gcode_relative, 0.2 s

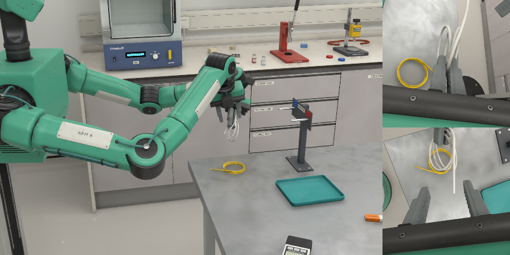R 708 26 1112, 18 36 -91, 98 3 21, 50. L 723 121 1044, -16 -82 -55, -92 -8 39, 4. Camera 585 -1382 1651, 0 93 -38, 100 0 -2

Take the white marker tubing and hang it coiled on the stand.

T1 G91 G1 X-11.2 Y-18.2 Z13.7 A-1.8 B-1.4 C-1.0 S49.6
T2 G91 G1 X15.9 Y8.6 Z6.3 A-0.3 B-3.6 C4.9 S0.0
